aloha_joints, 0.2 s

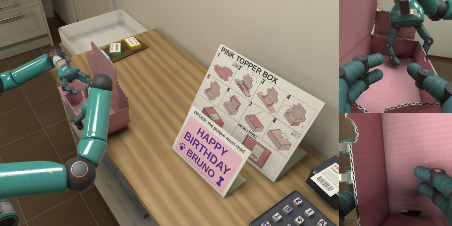R joints 91 44 -44 86 95 -99 65, 514 -61 30, -22 31 -93, 97 -4 -24, 51, tips 0 -34 145, 12 32 147, -12 36 145. L joints 57 39 -8 86 118 -72 29, 555 81 84, 2 -100 -9, -100 -3 9, 30, tips 0 24 146, 12 -23 146, -12 -24 147. Torso joints 389. Base. Camera 282 -934 912, 41 60 -69, 83 -56 0
[0.994, 0.678, -0.131, 1.496, 2.063, -1.265, 0.502, 0.24, 0.000, 0.024, 0.146, 0.012, -0.023, 0.146, -0.012, -0.024, 0.147, 1.593, 0.771, -0.776, 1.503, 1.652, -1.734, 1.126, 0.40, 0.000, -0.034, 0.145, 0.012, 0.032, 0.147, -0.012, 0.036, 0.145, 0.389, 0.000, 0.000, 0.000]

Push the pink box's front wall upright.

[0.997, 0.670, -0.130, 1.481, 2.062, -1.269, 0.483, 0.24, 0.000, 0.024, 0.145, 0.012, -0.023, 0.147, -0.012, -0.022, 0.147, 1.585, 0.765, -0.781, 1.488, 1.656, -1.735, 1.122, 0.40, 0.000, -0.030, 0.145, 0.012, 0.031, 0.147, -0.012, 0.040, 0.147, 0.389, 0.000, 0.000, 0.000]
